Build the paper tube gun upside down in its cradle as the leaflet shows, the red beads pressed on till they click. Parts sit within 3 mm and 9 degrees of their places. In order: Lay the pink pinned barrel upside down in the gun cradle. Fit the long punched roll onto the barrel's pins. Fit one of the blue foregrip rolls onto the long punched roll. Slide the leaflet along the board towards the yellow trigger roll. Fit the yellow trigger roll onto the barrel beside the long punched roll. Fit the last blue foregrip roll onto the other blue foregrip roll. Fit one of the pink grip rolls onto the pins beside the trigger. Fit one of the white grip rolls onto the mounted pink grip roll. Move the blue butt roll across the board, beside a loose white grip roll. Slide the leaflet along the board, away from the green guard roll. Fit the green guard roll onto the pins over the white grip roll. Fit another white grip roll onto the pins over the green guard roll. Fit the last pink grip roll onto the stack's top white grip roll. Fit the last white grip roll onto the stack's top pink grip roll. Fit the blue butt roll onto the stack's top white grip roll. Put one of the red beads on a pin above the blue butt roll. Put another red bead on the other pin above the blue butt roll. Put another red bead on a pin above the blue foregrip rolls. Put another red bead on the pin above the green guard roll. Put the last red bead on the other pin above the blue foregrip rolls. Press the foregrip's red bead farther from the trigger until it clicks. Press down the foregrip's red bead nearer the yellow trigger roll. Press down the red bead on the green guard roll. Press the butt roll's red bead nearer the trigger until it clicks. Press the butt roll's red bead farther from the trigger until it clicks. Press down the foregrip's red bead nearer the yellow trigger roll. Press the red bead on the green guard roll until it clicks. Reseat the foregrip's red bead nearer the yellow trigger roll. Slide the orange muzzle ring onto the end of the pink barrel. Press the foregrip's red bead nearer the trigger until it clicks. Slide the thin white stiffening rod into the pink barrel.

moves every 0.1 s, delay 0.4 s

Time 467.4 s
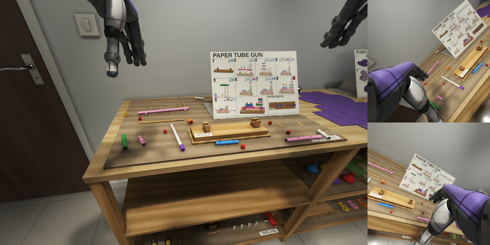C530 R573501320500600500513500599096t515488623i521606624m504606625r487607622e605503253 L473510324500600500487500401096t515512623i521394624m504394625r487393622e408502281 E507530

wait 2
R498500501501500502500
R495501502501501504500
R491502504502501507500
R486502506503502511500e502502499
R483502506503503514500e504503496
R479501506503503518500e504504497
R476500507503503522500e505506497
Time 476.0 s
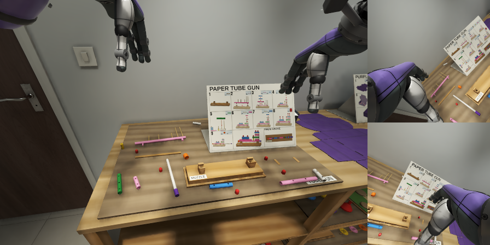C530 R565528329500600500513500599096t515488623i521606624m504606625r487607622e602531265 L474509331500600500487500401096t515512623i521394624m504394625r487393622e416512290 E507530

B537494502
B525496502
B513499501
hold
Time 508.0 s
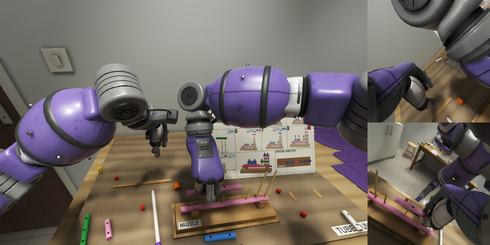C530 R514579305501600500512500401008t515534624i524557626m507557625r489543556e565518288 L482567329500600500487500401027t515474624i523432626m506432625r490460566e414556292 E507530

R500500500
hold
hold
hold
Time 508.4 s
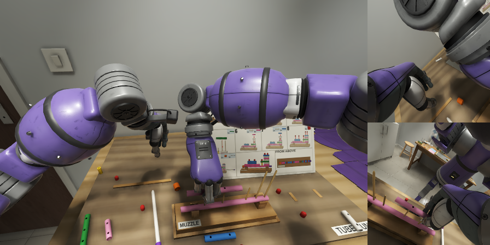C530 R514580305502600500509500400008t515534624i524557626m507557625r489543556e564519288 L482567329500600500487500401027t515474624i523432626m506432625r490460566e414556292 E507530

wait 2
R500499500
R500497500
hold
Rm499495498
hold
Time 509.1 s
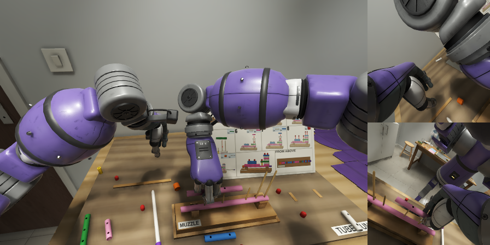C530 R514580305502600500509500400008t515534624i524556626m507557625r489543556e565519288 L482567329500600500487500401027t515474624i523432626m506432625r490460566e414556292 E507530

hold
hold
R500500500499499499500
R500501500
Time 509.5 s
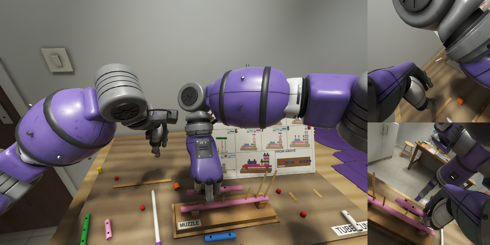C530 R514579305502600500509500400008t515534624i524557626m506557625r489543556e565518288 L482567329500600500487500401027t515474624i523432626m506432625r490460566e414556292 E507530

R500503500
R500504500
R500504500
R500500500
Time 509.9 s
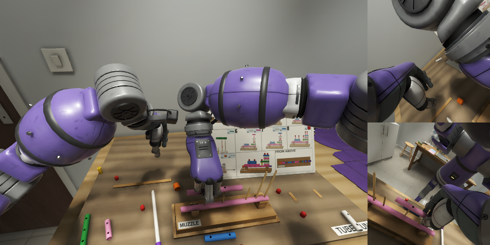C530 R514579305503600500510499400008t515534624i524557626m506557625r489543556e564519288 L482567329500600500487500401027t515474624i523432626m506432625r490460566e414556292 E507530

hold
hold
hold
hold
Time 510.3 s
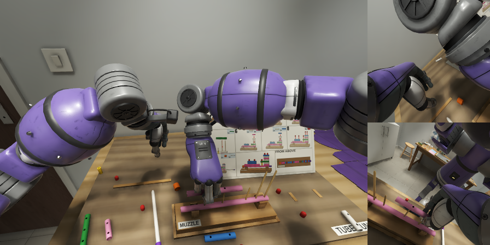C530 R514580305503600500510499400008t515534624i524557626m506557625r489543556e564519289 L482567329500600500487500401027t515474624i523432626m506432625r490460566e414556292 E507530

hold
R500499500
R500497500
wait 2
Rt501514495m500496498
hold
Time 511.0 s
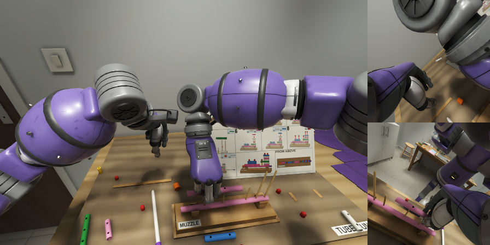C530 R514580305503600500510499400008t515534624i524557626m506557625r489543556e564519289 L482567329500600500487500401027t515474624i523432626m506432625r490460566e414556292 E507530

hold
R499500500499499499500
R499500501498498499500
R499502501
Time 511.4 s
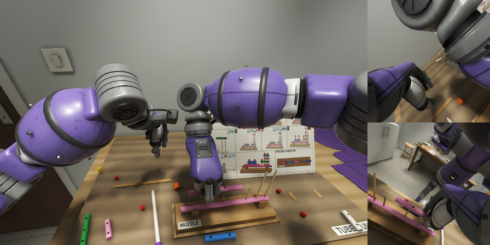C530 R514579305503600500510499400008t515534624i524557626m506558625r489543556e564519289 L482567329500600500487500401027t515474624i523432626m506432625r490460566e414556292 E507530

R500504501
R500505500
R500505500
R500500500
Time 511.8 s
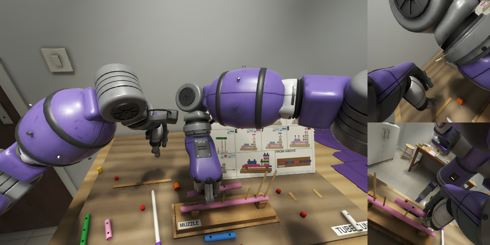C530 R514579305504600498511498401008t514534624i524557626m506558625r489543556e563519289 L482567329500600500487500401027t515474624i523432626m506432625r490460566e414556292 E507530

Rt503513496
hold
hold
hold
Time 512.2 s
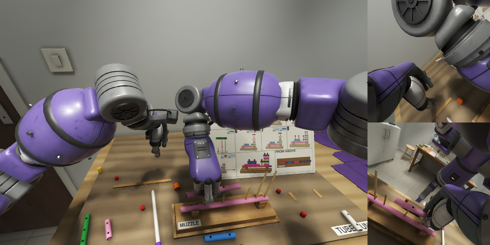C530 R514580305504600498512497401008t514534624i524557626m506558625r489543556e562520289 L482567329500600500487500401027t515474624i523432626m506432625r490460566e414556292 E507530

hold
R500498500
R500497500
hold
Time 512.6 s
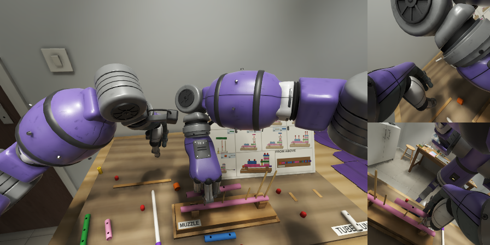C530 R514580305504600498512497401008t515534624i524557626m506558625r489543556e562520289 L482567329500600500487500401027t515474624i523432626m506432625r490460566e414556292 E507530

R500499500
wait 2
R500500500499501500500
R502500501498502500500
R504501501497503500500
R504501501498503500500
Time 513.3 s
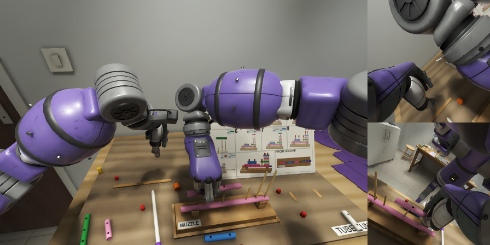C530 R514579305504600498512497401008t515534624i524557626m506558625r489543556e563520289 L482567329500600500487500401027t515474624i523432626m506432625r490460566e414556292 E507530

R502502501
R500502500
R500503500
R500503500
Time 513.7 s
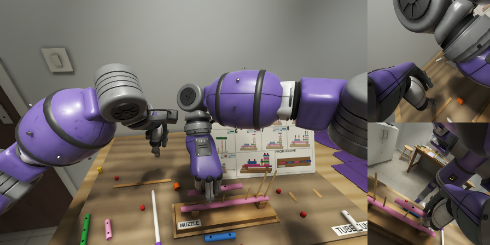C530 R515579305504600495509495401008t515534624i524557626m506558625r489543556e563521289 L482567329500600500487500401027t515474624i523432626m506432625r490460566e414556292 E507530

R500504500
R500505500
R500505500
R500504500
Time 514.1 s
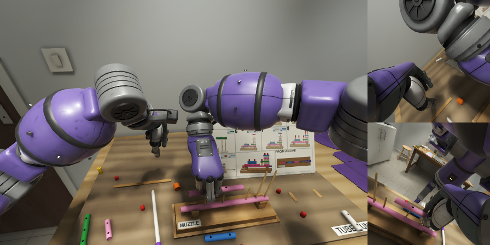C530 R515580305504600495508494400008t515534624i524557626m506558625r489543556e563521289 L482567329500600500487500401027t515474624i523432626m506432625r490460566e414556292 E507530

hold
hold
hold
R500507500
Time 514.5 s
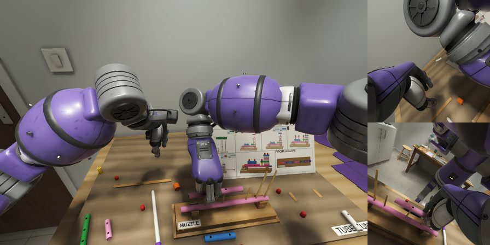C530 R515582305504600495508494400008t515534624i524557626m506558625r489543556e563522289 L482567329500600500487500401027t515474624i523432626m506432625r490460566e414556292 E507530

R500514500
R500519500e497507502
R500519500
R500516500
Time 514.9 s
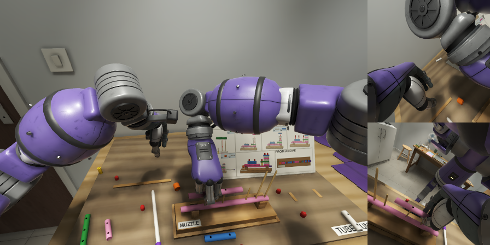C530 R515583305504600495508494400008t515534624i524557626m506558625r489543556e563523289 L482567329500600500487500401027t515474624i523432626m506432625r490460566e414556292 E507530

R500512500
R500507500
hold
hold
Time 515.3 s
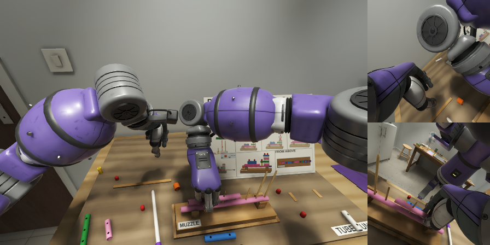C530 R515590305504600495508494400008t515534624i524557626m506558625r489543556e563526290 L482567329500600500487500401027t515474624i523432626m506432625r490460566e414556292 E507530

hold
Rt502507498i499496498m500497499
Rt500499500i500499500m500499500
Ri500501500m500501500
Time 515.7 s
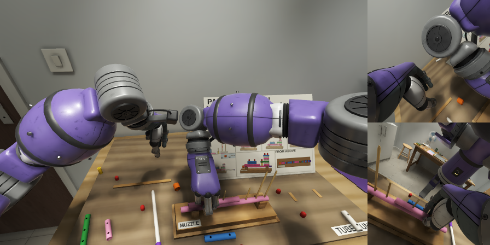C530 R515593305504600495508494400008t515534624i524557626m506558625r489543556e563528290 L482567329500600500487500401027t515474624i523432626m506432625r490460566e414556292 E507530

Rt500499500i500501500m500502500
Rt500499500i500502500m500503500
Rt500498500i500503500m500503500
Rt500493500i500510500m500507500r500498504
